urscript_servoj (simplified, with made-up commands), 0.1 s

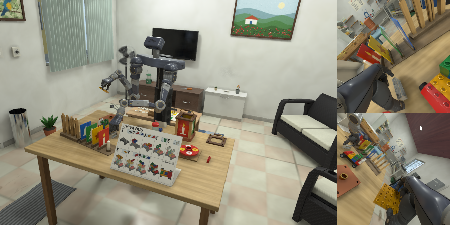R joints 86 8 -21 133 59 -96 -53, 353 -371 242, 46 -14 -88, 87 28 41, 36, tips 16 12 112, 16 81 112, 6 45 62, -10 43 56, -22 42 51. L joints 10 47 -55 63 8 -69 52, 634 80 50, 0 0 -100, -98 -19 0, 51, tips 15 -2 125, 15 -92 126, 6 -44 73, -10 -40 65, -21 -39 59. Torso joints 599. Base. Camera 1756 1389 906, -76 -53 -37, -59 80 6
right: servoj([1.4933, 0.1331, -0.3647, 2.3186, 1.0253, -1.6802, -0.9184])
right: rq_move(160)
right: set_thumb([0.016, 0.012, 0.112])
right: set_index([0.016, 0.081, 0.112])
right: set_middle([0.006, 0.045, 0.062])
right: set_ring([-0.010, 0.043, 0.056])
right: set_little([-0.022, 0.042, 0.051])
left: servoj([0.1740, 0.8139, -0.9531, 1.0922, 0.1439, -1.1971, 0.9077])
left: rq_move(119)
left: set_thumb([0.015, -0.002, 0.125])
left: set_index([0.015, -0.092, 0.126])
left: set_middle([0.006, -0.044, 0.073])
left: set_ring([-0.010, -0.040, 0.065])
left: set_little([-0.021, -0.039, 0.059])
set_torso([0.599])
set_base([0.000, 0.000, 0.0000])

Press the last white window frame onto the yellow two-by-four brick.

right: rq_move(201)
right: set_thumb([0.016, 0.026, 0.109])
right: set_index([0.017, 0.067, 0.109])
right: set_middle([0.006, 0.045, 0.063])
left: servoj([0.1694, 0.7930, -0.9564, 1.0598, 0.1257, -1.1532, 0.9183])
left: rq_move(123)
left: set_thumb([0.015, 0.002, 0.124])
left: set_index([0.015, -0.095, 0.125])
left: set_middle([0.006, -0.044, 0.074])
left: set_ring([-0.010, -0.040, 0.066])
left: set_little([-0.021, -0.039, 0.060])
set_base([0.000, 0.000, -0.0001])
